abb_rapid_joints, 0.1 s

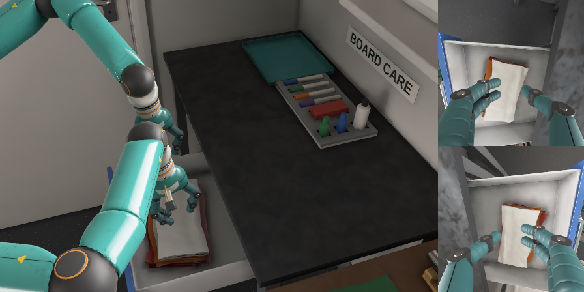R joints 116 61 -77 103 87 -83 -111, 553 -124 858, 19 1 -98, -98 -1 -19, 33, tips 0 -26 145, 12 25 147, -12 25 147. L joints 143 49 -114 95 -71 61 67, 563 70 860, 16 0 -99, 99 1 16, 33, tips 0 26 146, 12 -25 147, -12 -25 147. Torso joints 357. Base. Camera 464 -734 1622, 21 70 -68, 95 -30 -1
T_ROB_R: MoveAbsJ [115.6,60.6,-76.8,103.4,86.7,-83.2,-111.2], vmax, fine, tool0;
T_ROB_R: g_MoveTo 33.4;
T_ROB_R: Set_thumb [0.0,-25.9,145.4];
T_ROB_R: Set_index [11.5,24.6,146.8];
T_ROB_R: Set_middle [-11.5,24.6,146.7];
T_ROB_L: MoveAbsJ [143.3,48.5,-114.2,94.8,-71.2,61.1,67.4], vmax, fine, tool0;
T_ROB_L: g_MoveTo 33.5;
T_ROB_L: Set_thumb [0.0,26.0,145.6];
T_ROB_L: Set_index [11.5,-24.5,146.9];
T_ROB_L: Set_middle [-11.5,-24.7,147.0];
Set_torso [357.5];
Set_base [0.0,0.0,0.0];

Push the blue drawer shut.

T_ROB_R: MoveAbsJ [115.6,60.9,-76.8,106.9,84.9,-82.8,-107.9], vmax, fine, tool0;
T_ROB_R: g_MoveTo 40.5;
T_ROB_R: Set_thumb [0.0,-29.9,145.4];
T_ROB_R: Set_index [11.5,28.6,146.8];
T_ROB_R: Set_middle [-11.5,28.6,146.7];
T_ROB_L: MoveAbsJ [143.6,50.2,-114.4,96.2,-71.5,61.3,67.2], vmax, fine, tool0;
T_ROB_L: g_MoveTo 40.0;
T_ROB_L: Set_thumb [0.0,29.6,145.6];
T_ROB_L: Set_index [11.5,-28.1,146.9];
T_ROB_L: Set_middle [-11.5,-28.2,147.0];
Set_base [0.1,0.0,0.0];
